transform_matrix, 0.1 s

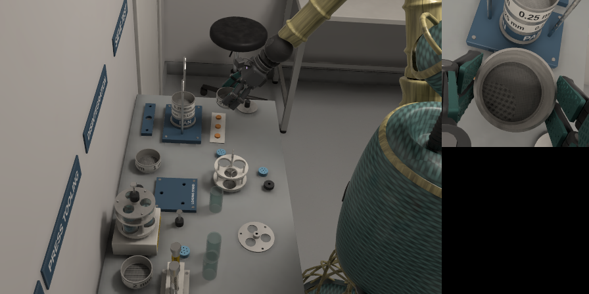R 657 -220 938, 53 25 -81, 43 -90 0, 77. Camera 187 951 1868, 28 -68 -68, -90 -44 7
matrix: 0.733 0.431 0.527 0.657 0.349 -0.902 0.253 -0.220 0.584 -0.002 -0.811 0.938; gripper: 0.077

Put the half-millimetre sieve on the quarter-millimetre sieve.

matrix: 0.730 0.438 0.524 0.696 0.355 -0.899 0.257 -0.200 0.584 -0.002 -0.812 0.963; gripper: 0.067
